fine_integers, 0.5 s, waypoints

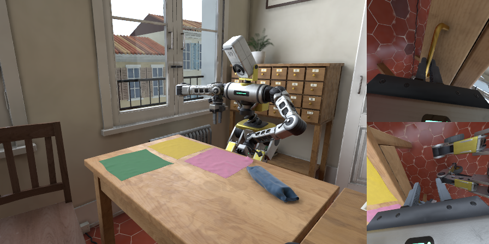R 256 -78 843, 0 0 -100, -100 0 0, 40. L 376 165 642, 79 0 -62, 62 0 79, 10. Base. Camera 1414 860 1210, -65 -72 -24, -74 67 -1
25575,-7841,84327,-22231,22164,21,3977,37646,16468,64193,16766,16843,8204,988,0,0,0

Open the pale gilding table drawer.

25519,-7859,84337,-22235,22150,16,3977,25781,16417,64616,20536,20604,3207,46,-3,2,2
